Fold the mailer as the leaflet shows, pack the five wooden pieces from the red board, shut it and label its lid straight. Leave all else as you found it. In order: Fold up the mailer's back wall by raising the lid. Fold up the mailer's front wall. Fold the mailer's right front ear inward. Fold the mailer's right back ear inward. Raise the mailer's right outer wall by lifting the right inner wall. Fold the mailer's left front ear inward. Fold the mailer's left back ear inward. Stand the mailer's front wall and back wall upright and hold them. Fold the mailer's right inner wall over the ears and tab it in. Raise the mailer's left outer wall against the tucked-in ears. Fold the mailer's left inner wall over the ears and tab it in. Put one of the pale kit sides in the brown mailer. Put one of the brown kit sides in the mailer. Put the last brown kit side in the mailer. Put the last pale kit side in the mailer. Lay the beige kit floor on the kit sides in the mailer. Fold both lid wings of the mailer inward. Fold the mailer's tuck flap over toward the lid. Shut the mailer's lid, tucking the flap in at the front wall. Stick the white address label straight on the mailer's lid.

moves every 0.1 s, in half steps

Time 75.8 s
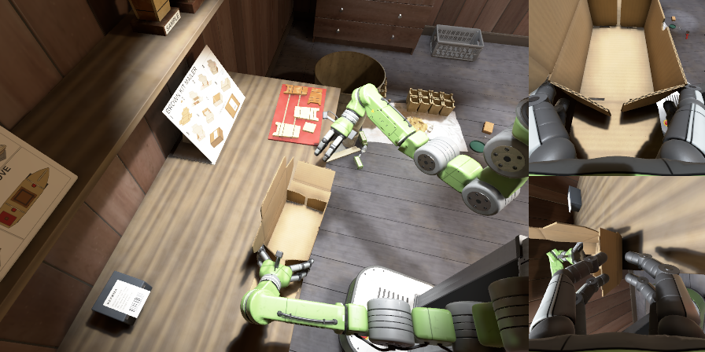C555 R546715422440555442522581554024t518480647i518519647m482521647r482480647e628684395 L509737336530562573592500462126t518585640i518415640m482418642r482582641e567692280

R503498500 L504498499
R504498499
Li500503501
hold
Lt500498501
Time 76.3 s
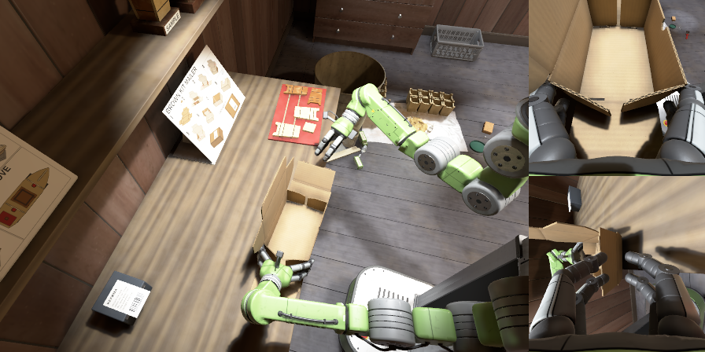C555 R547715422440555442522581554024t518480647i518519647m482521647r482480647e628684395 L510737336530562573592500462126t518585640i518415640m482418642r482582641e567692279

Re499490501 Le499488499
R500514497
R496538496
R490554485503500500500 Li500502502
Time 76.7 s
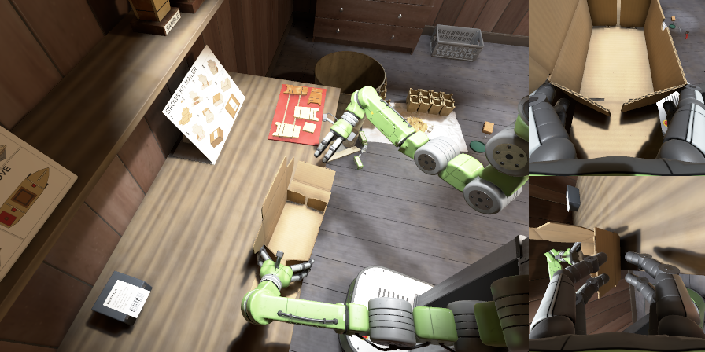C555 R546719422440555442522581554024t518480647i518519647m482521647r482480647e628684395 L510737336530562573592500462126t518585640i518415640m482418642r482582641e567690279

R487550473i500502500r500499500
R484524462504500499500t500494500i500507500m500506500r500494500
R482488455507502498500t500488500i500512500m500512500r500488500 L503498497
R481468454510502498500t500484500i500516500m500516500r500484500
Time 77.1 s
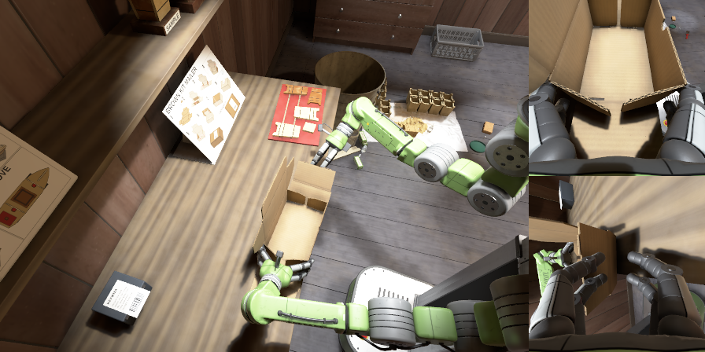C555 R542724415440557444523579556035t518474647i518525647m482525647r482475647e628688389 L510737336530562573592500462126t518585640i518415640m482418642r482582641e567690279

R479464452513502498500t500486500i500515500m500515500r500485500
R476468450513504498500 Li500503501
R476476447511504500500m500505500
R476484447508502500500e505510472 Li500503501e497498500
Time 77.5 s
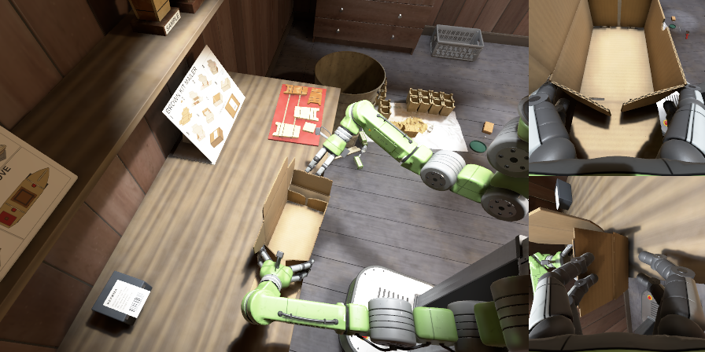C555 R537718405440563451526573563063t518460647i518539647m482539647r482461647e630687382 L510737336530562573592500462126t518585640i518416640m482418642r482582641e567690279

R475492445507502501500
R475500445507502501500
R478510445504502501500r500498500
R479520449503504503500
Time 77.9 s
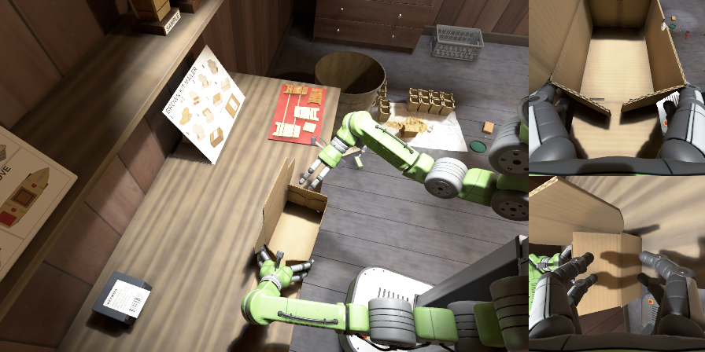C555 R531718393439565455527570566064t518460647i518540647m482540647r482461647e632690376 L510737336530562573592500462126t518585640i518416640m482418642r482582641e567690279

R479530455503504503500
R482532466509506503500
R487526482517508505500r500497500 Lt500498500i500502501
R490522493523510505500
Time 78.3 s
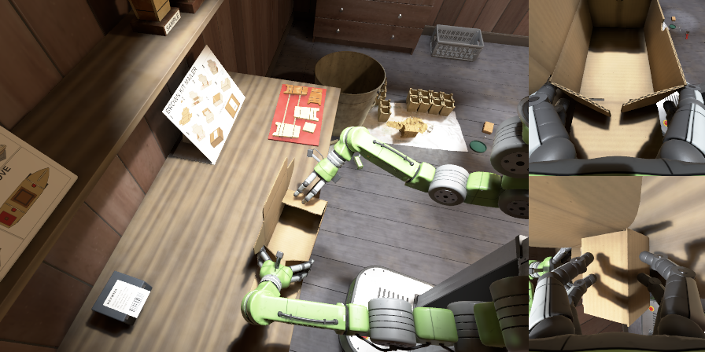C555 R527724387435566462528566569064t518460647i518540647m482540647r482459646e634693372 L510737336530562573592500462126t518584640i518416640m482418642r482582641e567690279

R491520497526512505500
R494514497520510505500 Lt500501500i500501501r500501500
R499508499r500502500 Lt500498501i500506503m500505502r500496502
Rr500503501 Lt500496503i500510505m500509504r500492504
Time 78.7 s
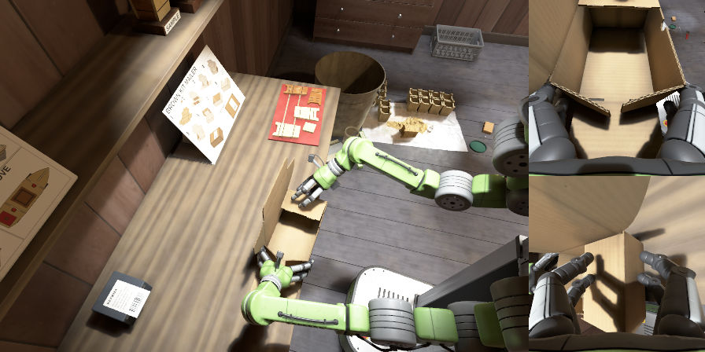C555 R525727386432569475531558576064t518460647i518540647m482540647r482457646e638695369 L510737336530562573592500462126t518584640i518415640m482419642r482582642e567690279

hold
Rr500504501 Li500506503m500504502r500496502
Rr500504500 Lt500495503i500505503m500502501r500498501
Lt500496502i500503502m500499500r500501500
Rt500501500i500499500m500499500r500501500 Lt500497502i500503502m500498500r500502500
